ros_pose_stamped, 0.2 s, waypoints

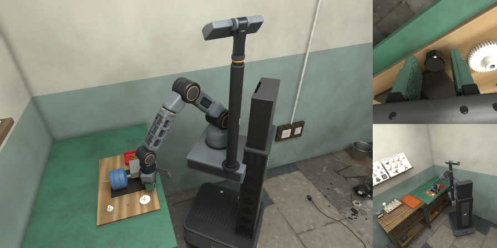R 264 409 45, 0 0 -100, -31 95 0, 41. Base. Camera -269 1034 931, 38 -74 -56, -91 -42 -6
pose: {position: {x: 0.2640, y: 0.4092, z: 0.0454}, orientation: {x: 0.154, y: -0.988, z: -0.001, w: 0.001}}
gripper: {position: 0.0406}
base: {forward: 0.0000, left: 0.0000, turn_left: 0.000}

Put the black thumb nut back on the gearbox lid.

pose: {position: {x: 0.2636, y: 0.4084, z: 0.0353}, orientation: {x: 0.154, y: -0.988, z: -0.002, w: 0.001}}
